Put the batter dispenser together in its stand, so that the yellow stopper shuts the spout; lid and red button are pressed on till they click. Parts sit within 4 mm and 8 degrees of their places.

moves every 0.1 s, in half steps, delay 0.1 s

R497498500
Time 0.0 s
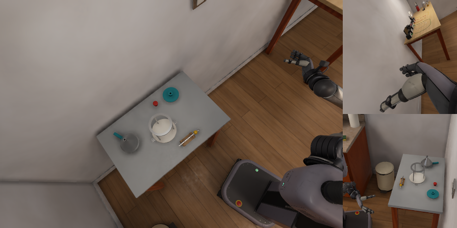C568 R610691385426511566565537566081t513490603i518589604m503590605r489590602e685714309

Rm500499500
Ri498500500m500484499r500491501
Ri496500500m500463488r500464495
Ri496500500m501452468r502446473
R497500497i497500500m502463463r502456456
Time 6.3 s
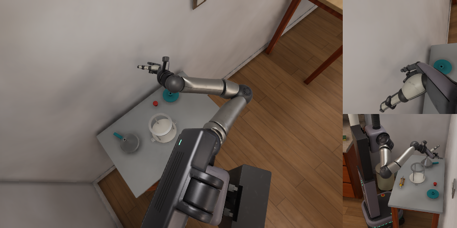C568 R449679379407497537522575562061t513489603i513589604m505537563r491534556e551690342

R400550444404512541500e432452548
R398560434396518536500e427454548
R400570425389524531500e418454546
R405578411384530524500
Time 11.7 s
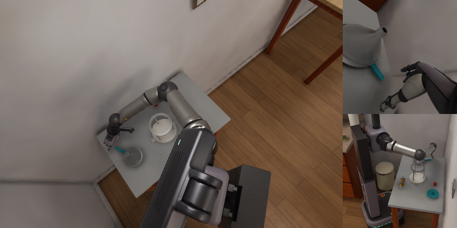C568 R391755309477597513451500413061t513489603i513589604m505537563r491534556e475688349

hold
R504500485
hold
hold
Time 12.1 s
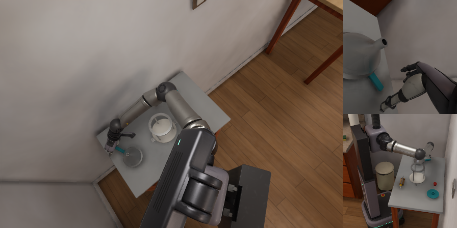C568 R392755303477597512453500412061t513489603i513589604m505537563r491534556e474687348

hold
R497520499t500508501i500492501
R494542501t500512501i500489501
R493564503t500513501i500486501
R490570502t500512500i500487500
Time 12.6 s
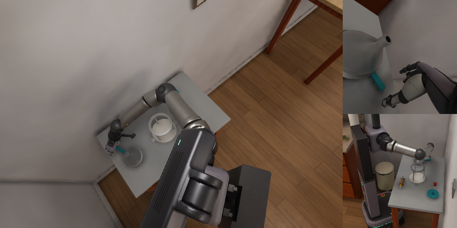C568 R391760303477597512453500412045t513500605i513578605m505537563r491534556e473690347

R493566503t500512500i500487500
R494556501t500513500i500488500
R496546500t500504500i500497500
R497540499t501513498i501488498m500500498r500500498
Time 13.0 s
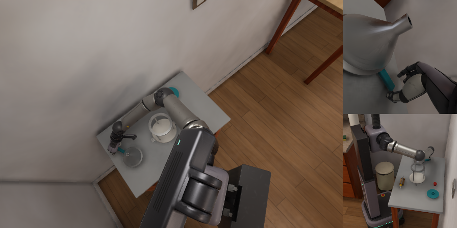C568 R390770304477597512453500412025t513513605i513564605m505537563r491534556e471695345

R498528501t500502500i500497500m500500499r501500500
R500516500t500503500m500500501
Rt500505499i500495499m500500501
Rt501517496i502483495m500500498r500500498
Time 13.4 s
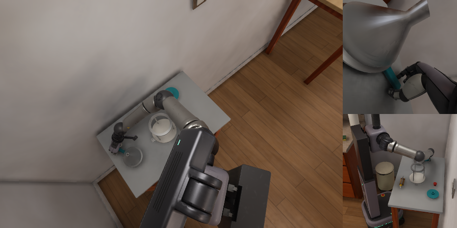C568 R390774304477597512453500412018t513518604i513559605m505536563r492534555e470697343

Rt500503500i500497500m500500499r499500500
Rt500495501i499507502m500500501
R501498497t500499501i499503501m500500501
Rt501515496i501486496m500500499r500500499
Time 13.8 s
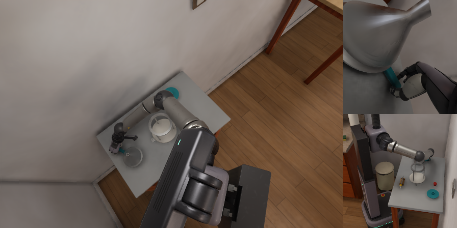C568 R390774304477597512453500412014t513521604i513558605m505536562r491534555e470697343

Rt503528490i504473489m500500497r500500497
Rt499500501i499502501m500500501r500500501
Rt500508498i501494498m500500501r500500501
Rt501520493i503482493m500500499r500501499
Rt503529486i505473486m500500497r500500497
hold
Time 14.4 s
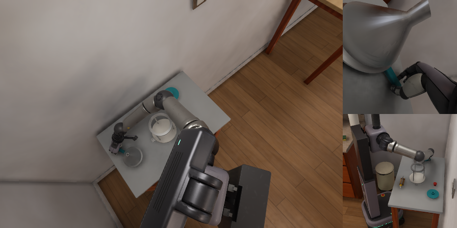C568 R390774304477597512453500412005t513527604i513552604m505536561r491534555e470697343

R501496497t504529486i506472486m500500497r500500498
R503480497i505472486r500500498e508496507
R505460496m500500497r500500498
R508440494r500500498
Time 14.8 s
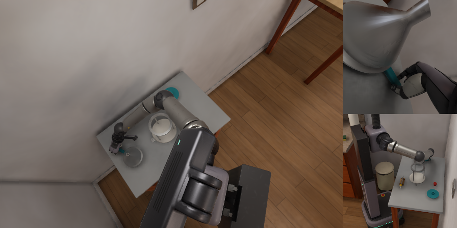C568 R390773304477597512453500412004t513527604i513551604m506537557r491534551e471697344

R512426492
R517416488m500500498r500501498
R523410487
R531404481
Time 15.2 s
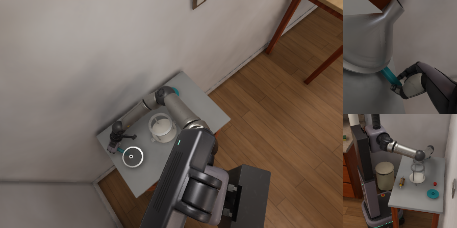C568 R391762303477597512453500412004t513527604i513552604m506537555r491534549e473690348

R540400477m500501498r500501499
R549398471
R558400467
R561402466
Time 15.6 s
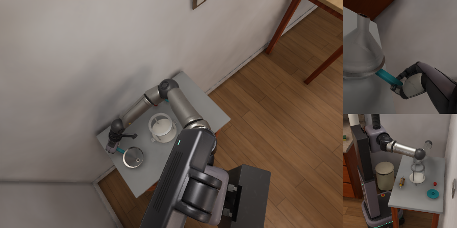C568 R398746300477597512453500412005t513527604i513551604m506537553r491536548e479682352

R563402465500498500500
R557396470501492502500e543468518
R547388478502482505500
R534384489503468512500
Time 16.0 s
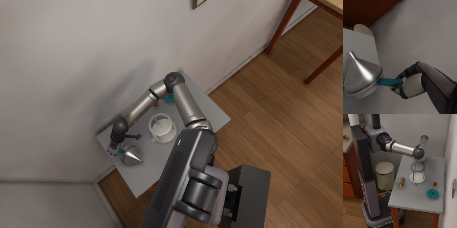C568 R407731295476596512455500411005t513527604i513551604m506538553r491536548e486676355

R525384497505456515500
R521384502506448519500
R519388507505444520500
R524394513503442521500
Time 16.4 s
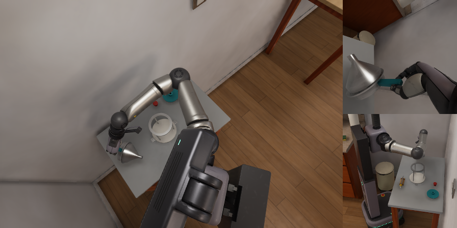C568 R410713295466594508476500403005t513527604i513551604m506538553r491536548e490672356

R531404521501442522500
R545418530499442522500
R558432540499442522500
R573450550497444521500
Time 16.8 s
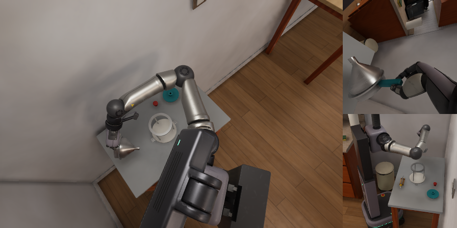C568 R415699298454589496507499400005t513527604i513551604m506538553r491536548e496671357

R584464559496446520500
R592482566495450518500
R595494569495452518500
R598502570494454516500
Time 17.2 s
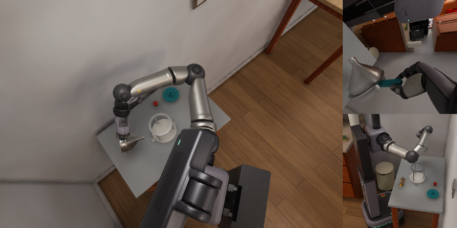C568 R426693306449584482532499405005t513527604i513551604m506538553r491536548e506673358

R598506570493456514500
R588508563492462512500
R575508554493468510500
R550506537496478506500
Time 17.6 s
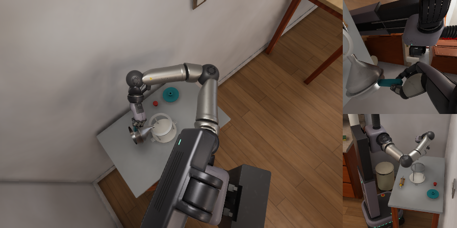C568 R442694318448578465555500417005t514527604i513551604m506538553r491536548e522675357

R528502518
hold
hold
hold
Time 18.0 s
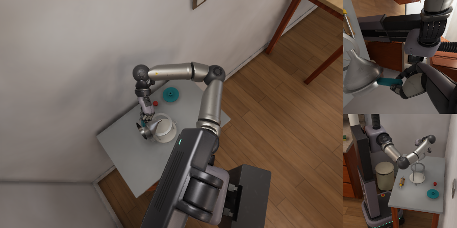C568 R447695321449576460561500421005t514527604i513551604m506538553r491536548e524676357

hold
R500514500
R500530500
R503546503
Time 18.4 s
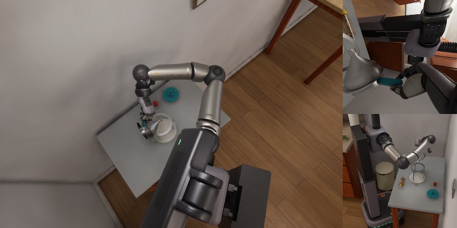C568 R447696321449576460561500421005t514527604i513551604m506538553r491536548e525676357

R510550508
R525542517
R539530528
R551520536
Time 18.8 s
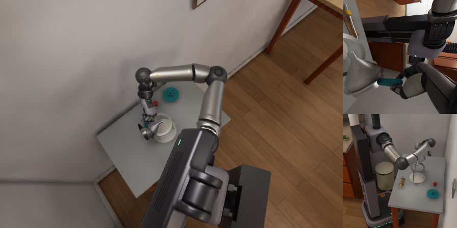C568 R449703323449576460561500421005t514527604i513551604m506538553r491536548e529677356

R555516539e551500481
R556516541e549496482
R553518540
R553522540
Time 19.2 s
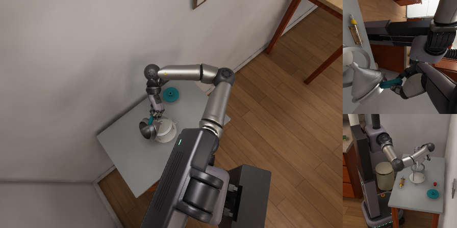C568 R458706330449576460561500421005t513527604i513551604m506538553r491536548e536676353

R553526540
R552530538
R550532537
R549538535
